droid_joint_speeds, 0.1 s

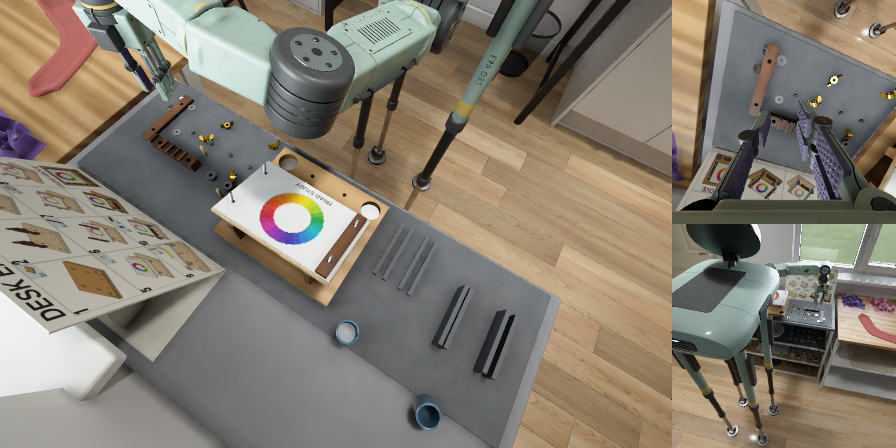R joints -4 103 79 94 77 100 65, 600 -365 919, 2 1 -100, -39 92 0, 32. Torso joints 592. Base. Camera 804 170 1375, -34 -18 -92, -57 82 5

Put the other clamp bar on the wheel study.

[0.42, -0.21, 0.19, -0.43, 0.15, -0.07, 1.02, 0.73, 0.000, 0.000, 0.000, 0.00]
